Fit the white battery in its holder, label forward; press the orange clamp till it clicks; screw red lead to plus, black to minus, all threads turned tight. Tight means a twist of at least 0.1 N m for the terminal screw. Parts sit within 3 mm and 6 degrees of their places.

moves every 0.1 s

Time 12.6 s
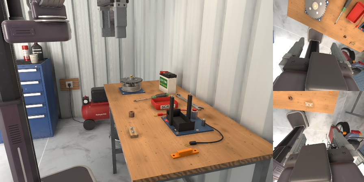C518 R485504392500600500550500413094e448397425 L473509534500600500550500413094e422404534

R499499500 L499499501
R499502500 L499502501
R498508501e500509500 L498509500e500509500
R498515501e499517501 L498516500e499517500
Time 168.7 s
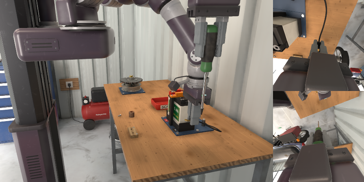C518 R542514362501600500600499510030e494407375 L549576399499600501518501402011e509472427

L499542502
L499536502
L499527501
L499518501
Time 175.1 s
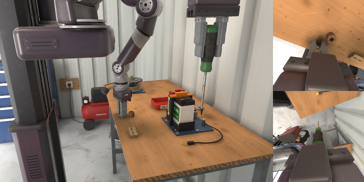C518 R542514361500600500600499510030e494407375 L484597459500600500549501413018e513478448

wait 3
L499501500
hold
L499502500
hold
hold
L499500501
L499499501
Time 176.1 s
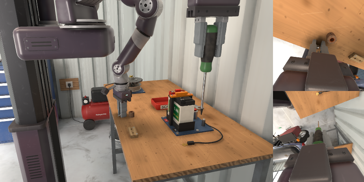C518 R542514361500600500600499510030e494407375 L484597459500600500549500413018e513478448

hold
L499499501500500500491
hold
hold
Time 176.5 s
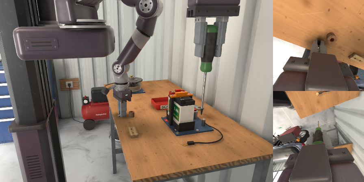C518 R542514361501600500600499510030e494407375 L484597459500600500549501413010e513478448

L499499500
hold
hold
hold
L499497501
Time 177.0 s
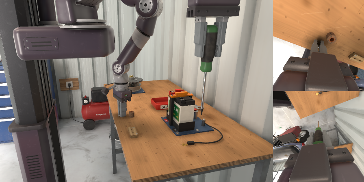C518 R542514361500600500600499510030e494407375 L484597459500600500549501413010e513478448

L499494501
L499486501
L500480499
L505476489500502500500
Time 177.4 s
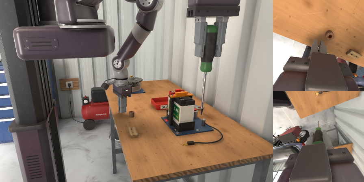C518 R542514362500600500600500510030e494407375 L484591459500600500549501413010e513473447

L512478478500504500500
L518486468500506500500
L522495461500507500500
L525499458499508500500
